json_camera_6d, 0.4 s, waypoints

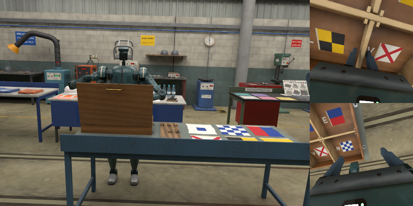R -629 -25 2174, -4 98 21, -100 -4 -1, 110. L -226 167 2235, -4 98 19, -100 -4 1, 28. Base. Camera 663, 3 -98 -20
{"right": {"position": [-0.629, -0.025, 2.174], "rotation": [-0.001, 0.211, -0.977, -0.999, -0.036, -0.007], "gripper": 0.110}, "left": {"position": [-0.226, 0.167, 2.235], "rotation": [-0.016, 0.188, -0.982, -0.999, -0.041, 0.008], "gripper": 0.028}, "base": [0.000, 0.000, 0.000]}

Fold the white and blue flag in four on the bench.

{"right": {"position": [-0.629, -0.025, 2.174], "rotation": [-0.001, 0.212, -0.977, -0.999, -0.035, -0.007], "gripper": 0.110}, "left": {"position": [-0.226, 0.161, 2.234], "rotation": [-0.015, 0.189, -0.982, -0.999, -0.041, 0.008], "gripper": 0.034}, "base": [0.000, 0.000, 0.000]}
